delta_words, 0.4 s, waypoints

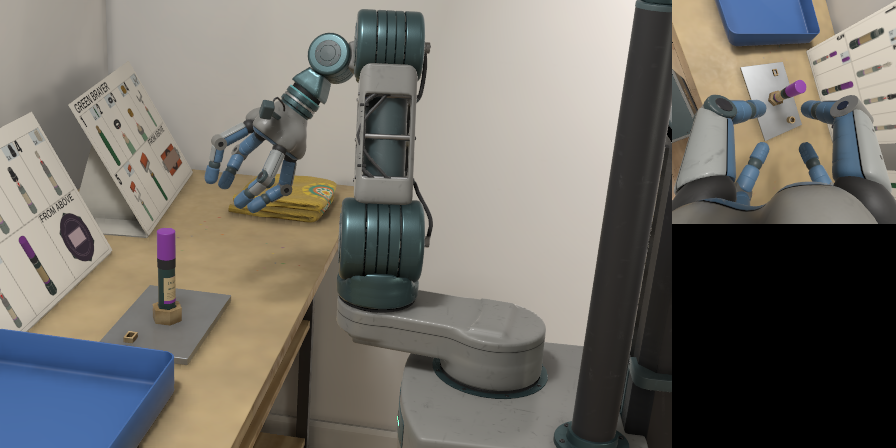R -137 530 1534, -57 79 -22, -37 0 93, 70, tips 0 -45 158, 43 0 158, 0 45 158, -44 0 157. Base. Camera 761, 2 36 93, 100 -5 0

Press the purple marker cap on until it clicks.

R right 2 away 1 tipaway 0 open 1t500501500i500500500m500500500r500500500 B500500500
